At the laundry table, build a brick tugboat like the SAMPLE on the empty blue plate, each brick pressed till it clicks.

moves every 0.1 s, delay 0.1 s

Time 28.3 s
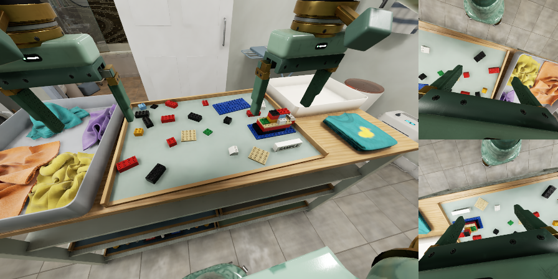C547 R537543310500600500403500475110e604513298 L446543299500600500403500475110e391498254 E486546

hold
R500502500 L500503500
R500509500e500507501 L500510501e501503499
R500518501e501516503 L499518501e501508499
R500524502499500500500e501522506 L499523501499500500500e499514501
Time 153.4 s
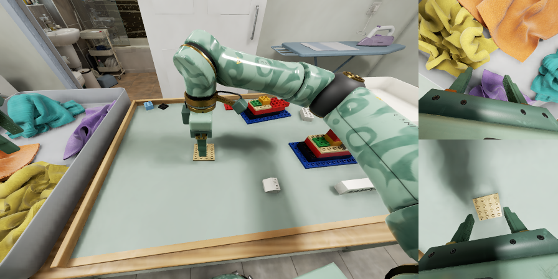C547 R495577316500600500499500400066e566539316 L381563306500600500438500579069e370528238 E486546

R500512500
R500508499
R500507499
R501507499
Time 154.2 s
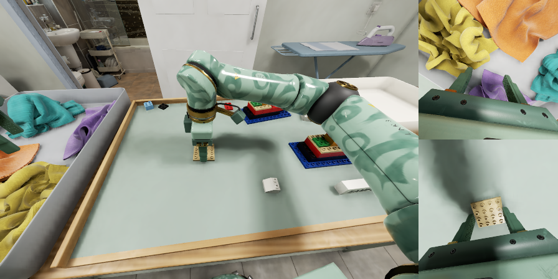C547 R496584316500600500500500400056e567543316 L381563306500600500438500579069e370528238 E486546

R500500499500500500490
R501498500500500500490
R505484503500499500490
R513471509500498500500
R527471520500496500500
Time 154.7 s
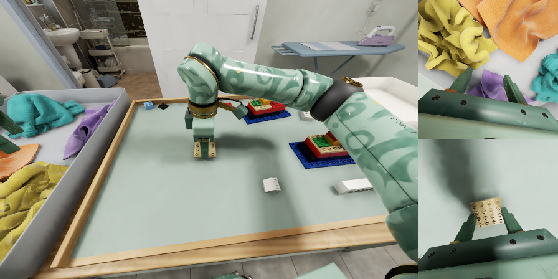C547 R497579317500600500501500400056e567541315 L381563306500600500438500579069e370528238 E486546

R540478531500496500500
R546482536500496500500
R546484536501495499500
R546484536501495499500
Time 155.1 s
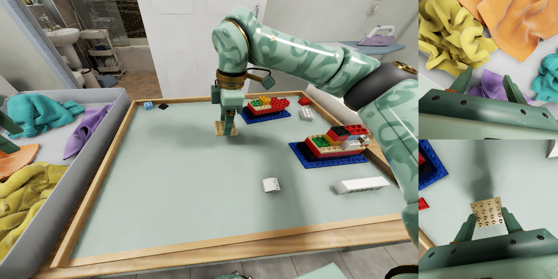C547 R514570330499600500508500400057e581533312 L381563306500600500438500579069e370528238 E486546

R547484536500496500500
R547484536500496500500
R546484536501495499500
R546484536501495499500
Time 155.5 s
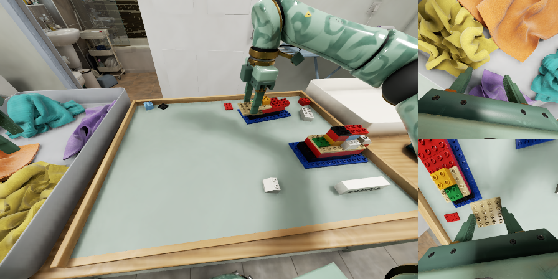C547 R535563346499600499515500401056e592527307 L381563306500600500438500579069e370528238 E486546

R546485536501495499500
R547485536501496499500
R545488534501496499500
R534503527501496499500
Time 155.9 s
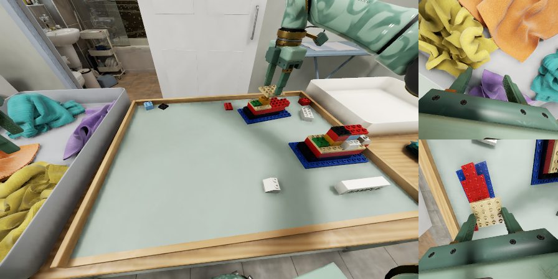C547 R555556362499600500522500402056e595521305 L381563306500600500438500579069e370528238 E486546

R523518518501497499500
R512519509501498499500
R503511503
R499504499
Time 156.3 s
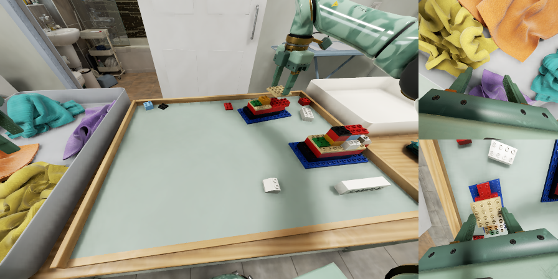C547 R564562369499600500526501403056e594522305 L381563306500600500438500579069e370528238 E486546

R499502499
hold
hold
hold
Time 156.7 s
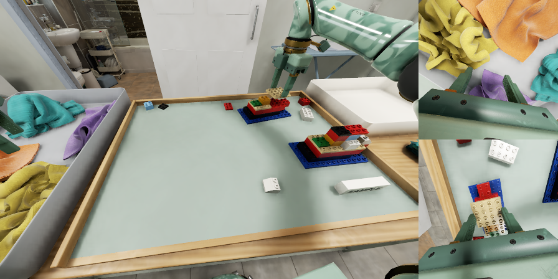C547 R564563369500600501526501403056e595523305 L381563306500600500438500579069e370528238 E486546

R500503499
R501507499500499500500
R501509499
R500510499
R498511499
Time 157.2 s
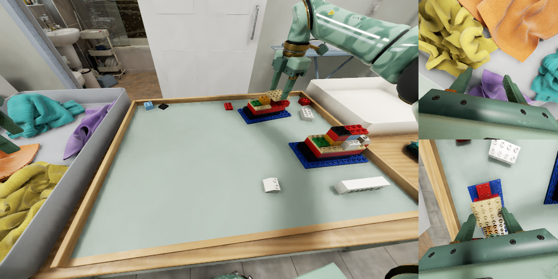C547 R564566369500600500527501404056e596525305 L381563306500600500438500579069e370528238 E486546

R498511499
R499508499
R500505499
hold
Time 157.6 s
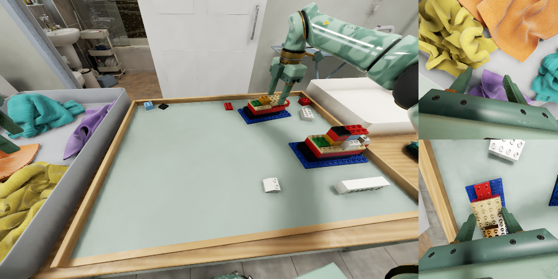C547 R563571369500600501527501404056e596528305 L381563306500600500438500579069e370528238 E486546

hold
R500500500
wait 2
R500505499
R500510499499500500500
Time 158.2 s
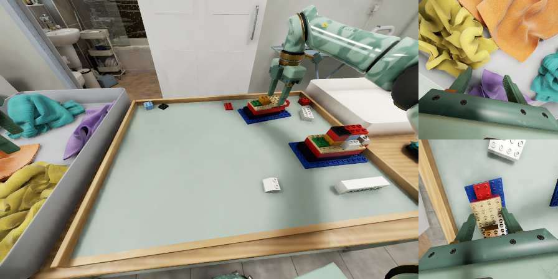C547 R563571369500600500527501404056e596528305 L381563306500600500438500579069e370528238 E486546

R500516500
R500521500498500500500
R500520500
hold
